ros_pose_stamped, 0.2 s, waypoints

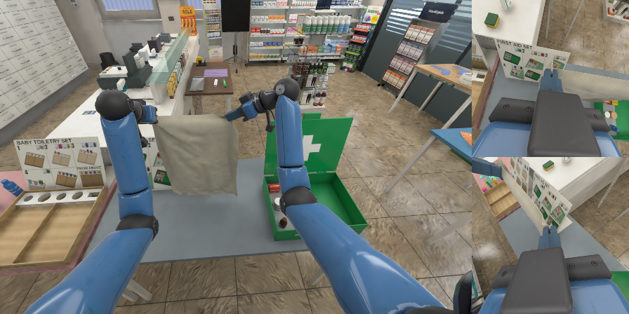R 720 -34 1286, 41 71 -57, 86 -50 0, 3. L 717 245 1287, 77 0 -64, 0 -100 0, 2. Base. Camera 113 -6 1649, 73 -6 -68, -8 -100 0
right_pose: {position: {x: 0.7202, y: -0.0341, z: 1.2865}, orientation: {x: -0.769, y: -0.441, z: -0.401, w: 0.232}}
right_gripper: {position: 0.0026}
left_pose: {position: {x: 0.7167, y: 0.2454, z: 1.2871}, orientation: {x: 0.907, y: 0.000, z: 0.422, w: 0.001}}
left_gripper: {position: 0.0023}
base: {forward: 0.0000, left: 0.0000, turn_left: 0.000}

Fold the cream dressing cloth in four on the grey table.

right_pose: {position: {x: 0.7011, y: -0.0225, z: 1.2665}, orientation: {x: -0.769, y: -0.442, z: -0.400, w: 0.231}}
right_gripper: {position: 0.0035}
left_pose: {position: {x: 0.6975, y: 0.2569, z: 1.2671}, orientation: {x: 0.906, y: 0.000, z: 0.422, w: 0.000}}
left_gripper: {position: 0.0002}
base: {forward: 0.0003, left: -0.0009, turn_left: 0.000}
